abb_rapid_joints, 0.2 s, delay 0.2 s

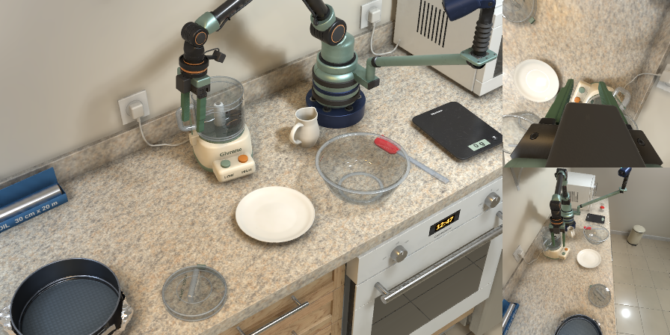R joints -7 26 79 67 0, 501 66 1140, 14 2 -99, 12 -99 0, 49. Camera 1105 1338 2212, -39 -64 -66, -84 55 -4
MoveAbsJ [-7.5,26.1,79.0,66.8,0.4], vmax, fine, tool0;
g_MoveTo 48.7;

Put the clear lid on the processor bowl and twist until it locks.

MoveAbsJ [-16.2,32.5,81.1,40.8,0.4], vmax, fine, tool0;
